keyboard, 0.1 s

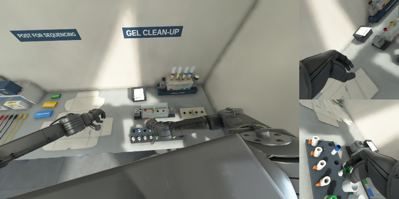R 5 671 213, 0 100 0, -63 0 78, 11, tips 13 24 104, 20 47 106, 6 49 105, -9 33 56, -18 33 50. L -277 551 230, 0 100 0, -6 0 -100, 12, tips 12 -27 105, 20 -52 105, 6 -51 105, -8 -34 55, -18 -33 50. Base. Head -14 56. Camera 1531, 0 83 56, 100 0 0

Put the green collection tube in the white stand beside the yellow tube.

R> d2 r13 w4 x11 index 0 -1 0 middle 0 -1 0
